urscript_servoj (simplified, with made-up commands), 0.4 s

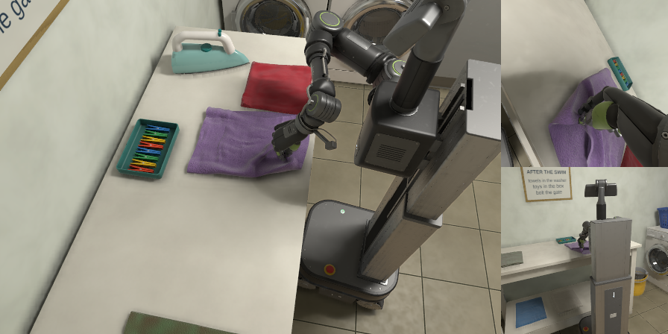R joints 101 29 94 136 -106 -91 79, 310 74 671, -8 -17 -98, 90 42 -14, 0, tips 16 49 111, 26 64 113, 3 56 114, -12 46 57, -25 44 52. Torso joints 687. Camera 191 685 1560, 20 -51 -84, -95 -32 -3
servoj([1.7701, 0.5030, 1.6413, 2.3659, -1.8455, -1.5944, 1.3793])
rq_move(255)
set_thumb([0.016, 0.049, 0.111])
set_index([0.026, 0.064, 0.113])
set_middle([0.003, 0.056, 0.114])
set_ring([-0.012, 0.046, 0.057])
set_little([-0.025, 0.044, 0.052])
set_torso([0.687])

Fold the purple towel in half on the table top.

servoj([1.7674, 0.4860, 1.6408, 2.3543, -1.8299, -1.6028, 1.4004])
set_thumb([0.021, 0.074, 0.098])
set_index([0.025, 0.055, 0.111])
set_middle([0.006, 0.044, 0.107])
set_ring([-0.013, 0.048, 0.055])
set_little([-0.025, 0.045, 0.051])
